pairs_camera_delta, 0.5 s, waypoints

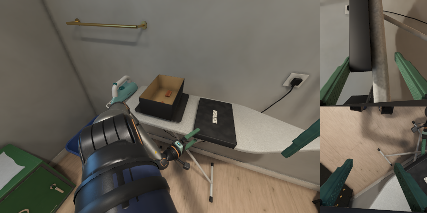R 263 111 193, 0 76 64, -42 -59 69, 80. L 189 155 634, 80 -39 45, 2 77 63, 80. Camera 1402, 0 -76 -64

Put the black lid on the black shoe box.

R: position x=+0 y=+0 z=+0 | L: position x=-25 y=+14 z=-14 rotation rx=-0.1 ry=-0.1 rz=+0.1
